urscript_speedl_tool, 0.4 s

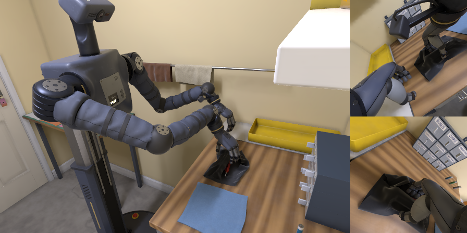R 184 593 770, -13 99 8, 85 15 -50, 56, tips 15 12 125, 21 83 126, 4 83 125, -12 81 122, -28 83 110. L 202 551 936, -6 99 -8, -81 0 59, 36, tips 15 -21 124, 21 -72 126, 4 -72 125, -13 -73 122, -28 -75 109. Base. Camera 768, -4 44 90, 100 8 0

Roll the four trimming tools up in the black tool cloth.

speedl(in_tool([-0.001, 0.004, -0.002, 0.07, -0.01, 0.00]), a=5) # right
rq_move(136) # right
set_thumb([0.000, 0.005, 0.000]) # right
set_index([0.000, -0.008, 0.000]) # right
set_middle([0.000, -0.009, 0.000]) # right
set_ring([0.000, -0.011, 0.000]) # right
set_little([0.000, -0.010, 0.000]) # right
speedl(in_tool([0.000, 0.000, 0.000, 0.00, 0.00, 0.00]), a=5) # left
rq_move(160) # left
set_thumb([0.000, 0.000, 0.000]) # left
set_index([0.000, 0.000, 0.000]) # left
set_middle([0.000, 0.000, 0.000]) # left
set_ring([0.000, 0.000, 0.000]) # left
set_little([0.000, 0.000, 0.000]) # left
set_base([0.000, 0.000, 0.000])
